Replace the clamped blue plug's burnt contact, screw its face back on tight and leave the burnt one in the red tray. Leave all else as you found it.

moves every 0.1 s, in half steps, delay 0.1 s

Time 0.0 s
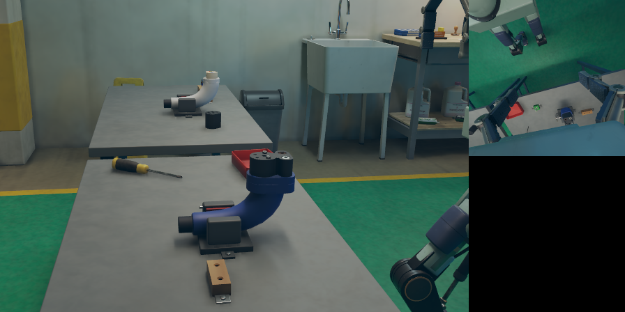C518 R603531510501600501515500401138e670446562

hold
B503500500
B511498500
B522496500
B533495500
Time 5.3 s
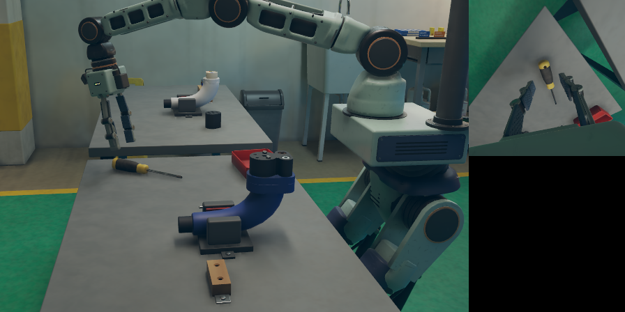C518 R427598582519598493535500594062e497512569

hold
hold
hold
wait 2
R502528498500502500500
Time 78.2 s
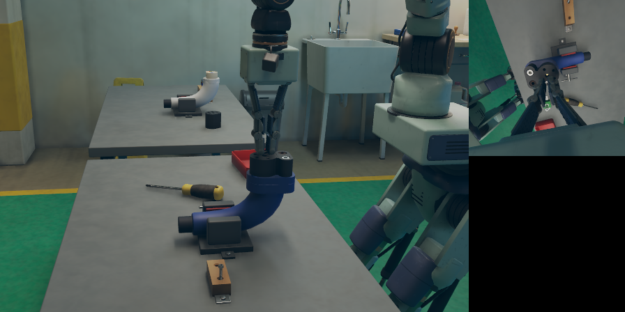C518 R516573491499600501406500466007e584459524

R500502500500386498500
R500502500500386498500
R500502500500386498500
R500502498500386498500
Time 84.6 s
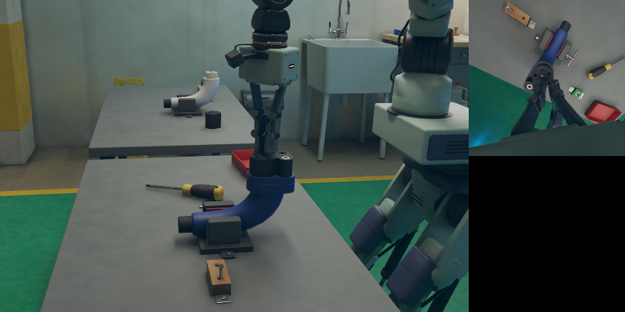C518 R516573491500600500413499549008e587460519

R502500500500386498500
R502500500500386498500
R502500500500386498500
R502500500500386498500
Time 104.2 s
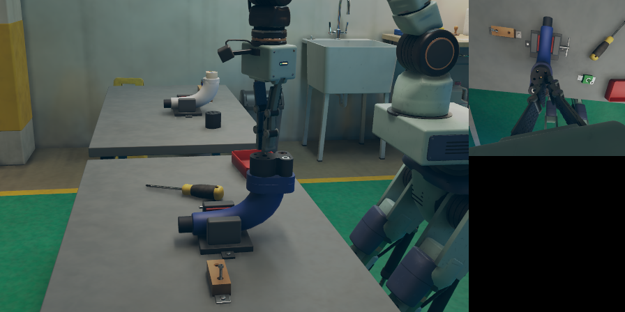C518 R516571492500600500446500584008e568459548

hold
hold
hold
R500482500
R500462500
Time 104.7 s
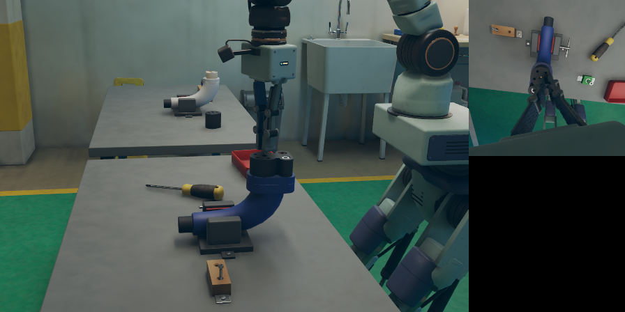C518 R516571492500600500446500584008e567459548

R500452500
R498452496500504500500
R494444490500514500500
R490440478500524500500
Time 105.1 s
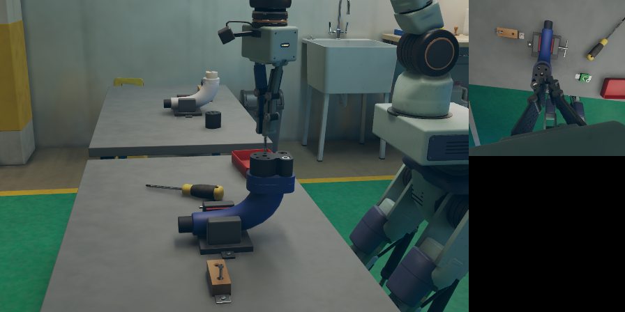C518 R516562491500600500447500585008e571457549

R477460452500540500500
R463490428502554500500
R457520413502560498500
R455538407500560500500
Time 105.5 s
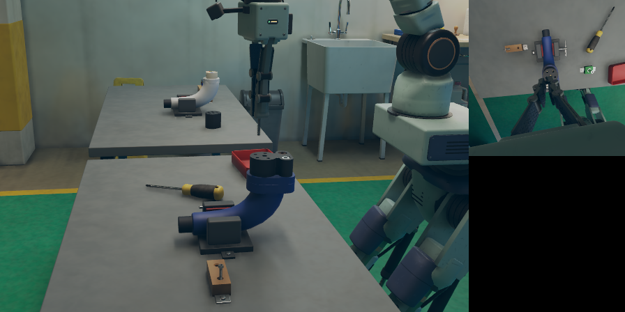C518 R511553482500600501473500596008e568460544

R453546405498560502500
R455550409498560504500
R459562417498558504500
R465576428498556504500
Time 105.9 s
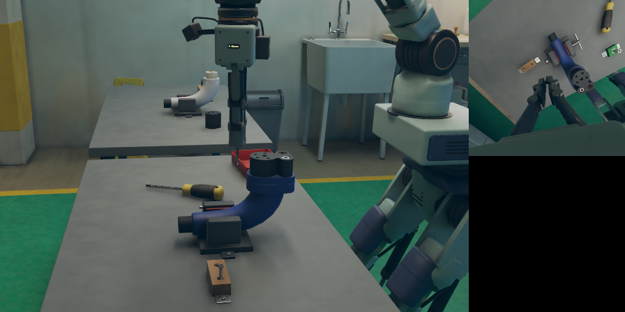C518 R502562462501600501518499598008e556474527

R475586450498550502500
R484588470498542502500
R490572484498530502500
R494552492500520502500
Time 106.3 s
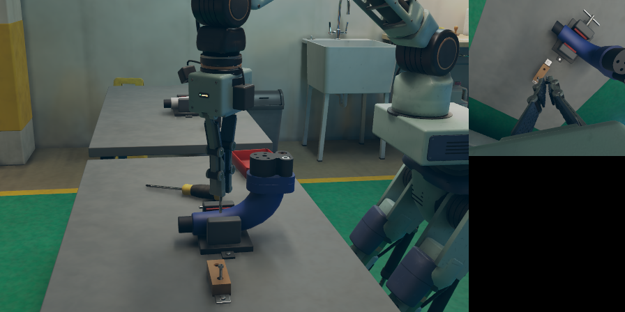C518 R496580450501600500553499585008e551489515

R498528496
hold
hold
hold
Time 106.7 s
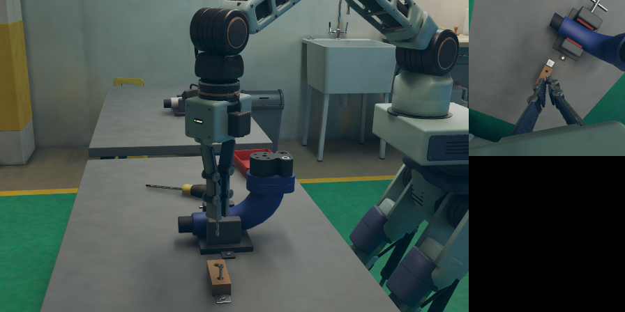C518 R495587449500600500560500580008e550493513

hold
R498524502
R496550502498502498500
R496560502
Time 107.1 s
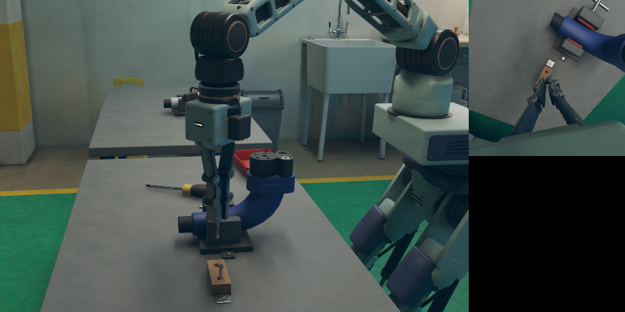C518 R495590449500600500560500580008e550493513

R498552500500500500500
R500542500
R500534500
R500530500
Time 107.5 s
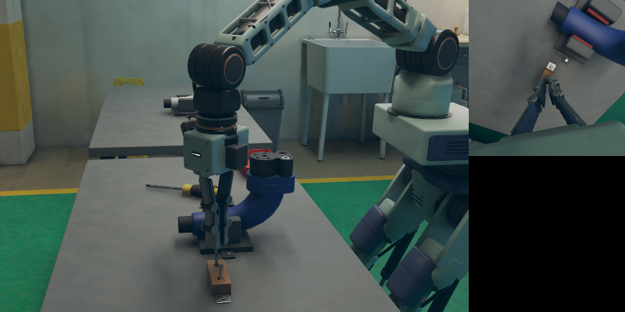C518 R495601449501600500561500579008e547499511

R500528500
R500518500
hold
hold
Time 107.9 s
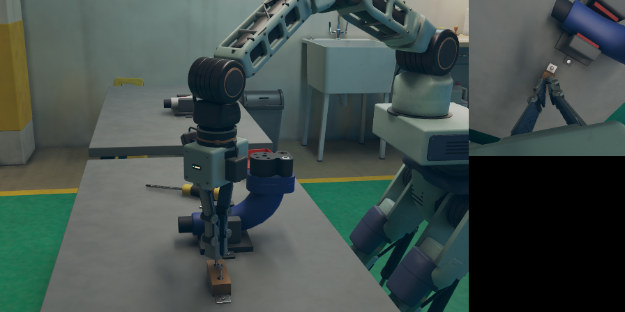C518 R495605449500600500561500579008e546501511

hold
R500500500500500500510
R500500500500500500509
hold
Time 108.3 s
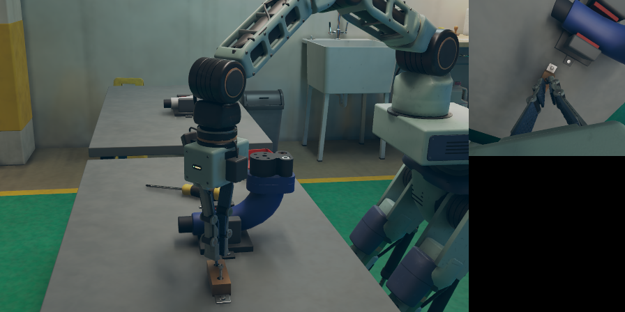C518 R495605449500600500561500579015e546501511

hold
R500496500
R500470502500504500500
R502440504500508500500
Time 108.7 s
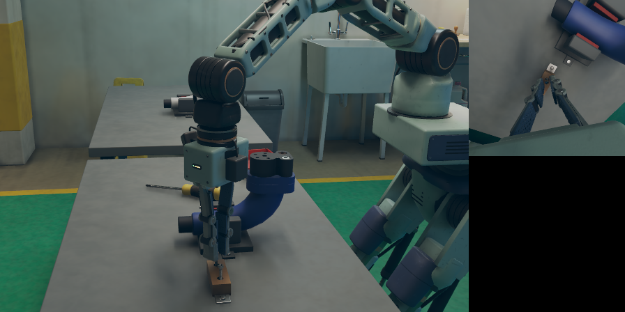C518 R495604449500600500561500579017e546501511

R506410510500514500500
R510394516500522500540
R516388528500528500540
R527392542500530498540e542420533
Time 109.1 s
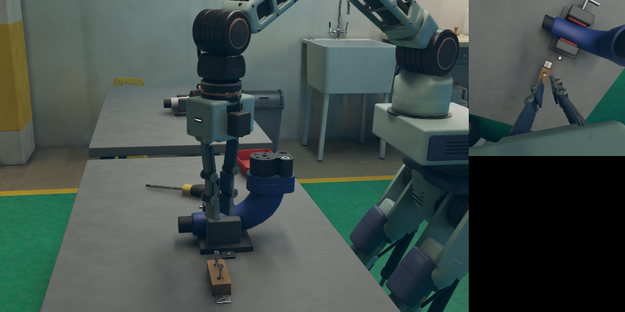C518 R496584452500600499571501571024e550490514

R539408561500532498540
R549424575500536498540
R553432587502536498540
R555438587502536498528
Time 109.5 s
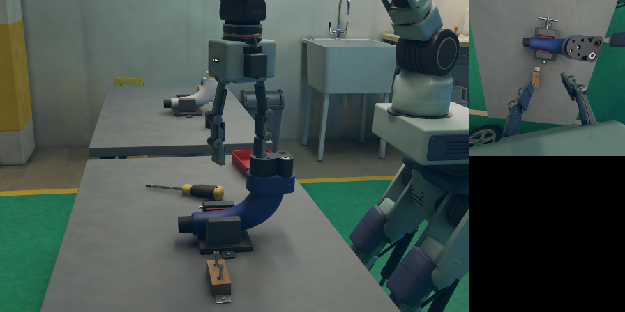C518 R505565466500600498586501550078e562471525

R555452589502538498500
R553474585502540498500
R539528561502534498500
R522574534502526498500
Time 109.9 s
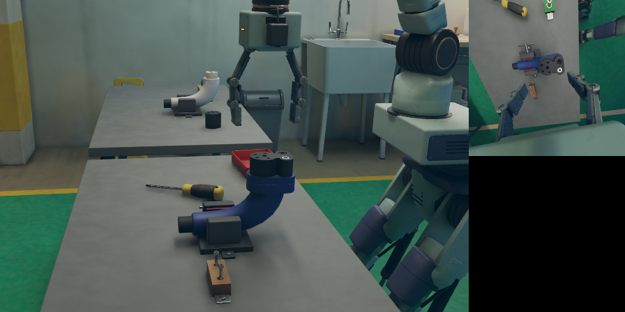C518 R517557485499600499597501524099e577456538

R508582516502516498500
R504562508502508500500
R504550504
R502544500500500500460
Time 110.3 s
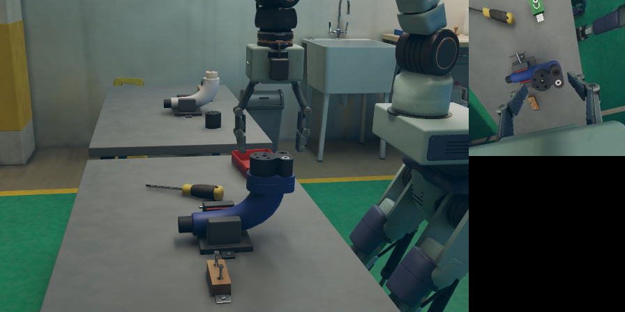C518 R519573488500600500599500513098e575457537

R500528500500500500460
R500508500500500500460
R500500500500500500460
R500500500500500500490
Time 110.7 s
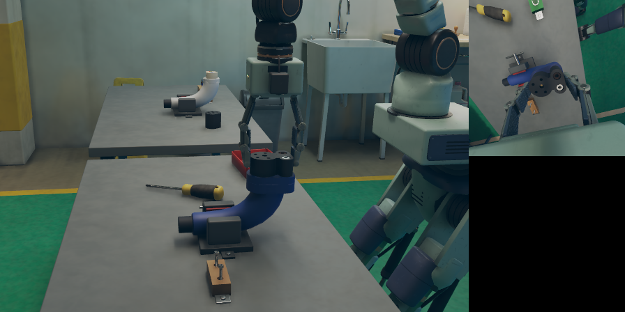C518 R519578488500600500599500513079e573459536

R500500500500500500490
R500500500500500500490
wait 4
R500480500
R500460500
R500450498
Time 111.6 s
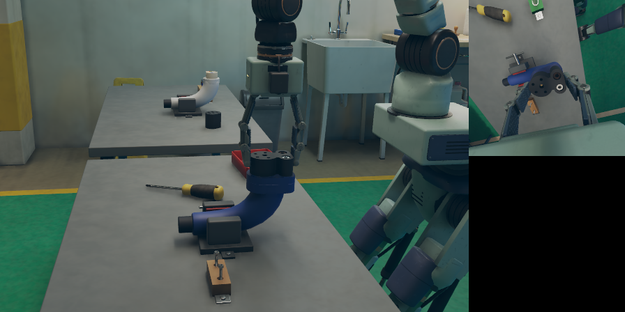C518 R519577488500600500599500513079e574458536

R500450498
R502442494
R504432488
R508432466
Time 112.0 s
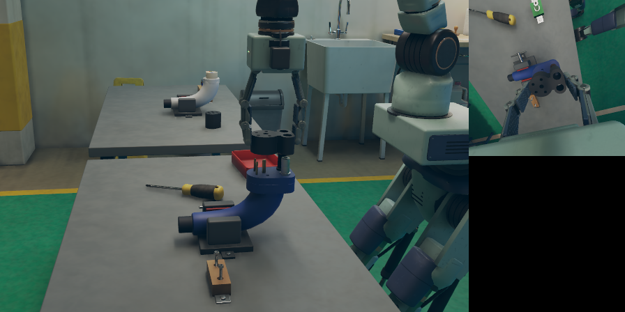C518 R519565487500600500599500513079e578456539

R513448444
R517498426500498500500
R521550416500498500500
R523576412
